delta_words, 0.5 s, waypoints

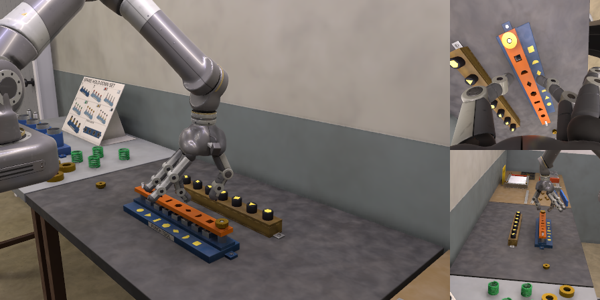R -62 400 976, -6 100 -2, -95 -6 -31, 45, tips 0 -35 176, 30 121 160, 0 33 178, -30 123 158. Camera 1382, 0 29 96, 100 0 0

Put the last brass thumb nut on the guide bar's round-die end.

R left 82 down 9 away 83 ccw 40 tipright 1 open 1t500500500i500503497m500500500r500502499
